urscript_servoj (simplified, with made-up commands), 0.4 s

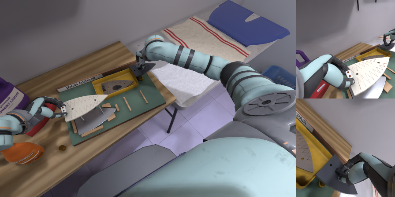R joints 36 50 -38 97 55 -77 68, 540 -266 89, 0 0 -100, 100 -2 0, 8, tips 14 27 105, 18 47 105, 4 49 105. L joints 38 60 -50 131 51 -66 106, 413 104 173, 0 -52 -85, -100 3 -2, 20, tips 13 -21 104, 17 -54 105, 3 -53 105. Torso joints 306. Base. Camera 89 -35 619, 43 -27 -86, -49 -87 3
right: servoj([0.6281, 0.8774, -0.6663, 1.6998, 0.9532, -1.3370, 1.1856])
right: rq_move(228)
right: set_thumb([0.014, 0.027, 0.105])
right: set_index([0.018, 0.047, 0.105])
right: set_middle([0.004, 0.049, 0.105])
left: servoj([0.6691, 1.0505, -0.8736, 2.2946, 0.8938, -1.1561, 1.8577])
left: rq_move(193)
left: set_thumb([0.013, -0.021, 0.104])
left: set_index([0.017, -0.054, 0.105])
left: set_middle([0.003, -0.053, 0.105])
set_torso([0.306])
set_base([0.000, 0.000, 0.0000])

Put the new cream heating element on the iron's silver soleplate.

right: servoj([0.6288, 0.8791, -0.6653, 1.7034, 0.9561, -1.3412, 1.1877])
right: rq_move(255)
right: set_thumb([0.015, 0.040, 0.101])
right: set_index([0.017, 0.036, 0.102])
right: set_middle([0.003, 0.046, 0.104])
left: servoj([0.6747, 1.0280, -0.8970, 2.2770, 0.8761, -1.1843, 1.8452])
left: rq_move(239)
left: set_thumb([0.014, -0.044, 0.096])
left: set_index([0.017, -0.039, 0.099])
left: set_middle([0.004, -0.047, 0.102])
set_base([0.000, 0.000, -0.0003])
